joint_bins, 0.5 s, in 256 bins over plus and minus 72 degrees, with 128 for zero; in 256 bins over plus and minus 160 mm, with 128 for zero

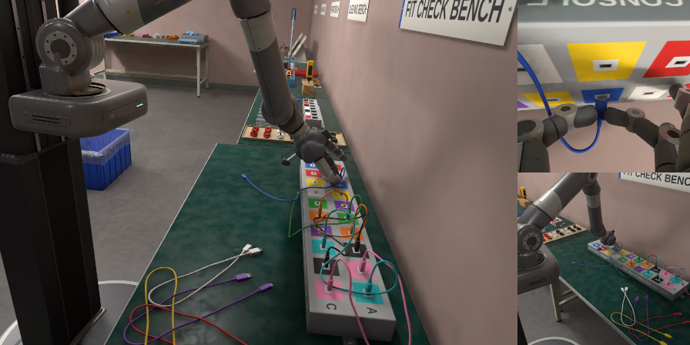R joints -16 54 15 106 38 -31 -102, 693 298 825, 66 21 -72, -17 98 13, 8, tips 0 -20 159, 30 95 176, 0 11 161, -30 95 176. Torso joints 787. Base. Camera 689 -799 1280, -20 90 -39, 97 24 6

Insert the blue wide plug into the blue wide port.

131 129 131 128 123 127 130 0 128 124 130 128 128 128 128 133 132 128 128 128 128 128 128 128
